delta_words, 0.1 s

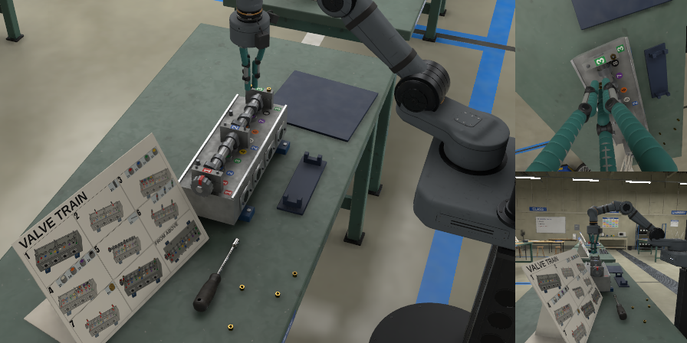R -14 1122 1635, 0 100 -1, 100 0 2, 8. Base. Camera 1320, 0 66 75, 100 -1 0

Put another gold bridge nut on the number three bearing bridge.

R down 9 away 32 ccw 10 close 8
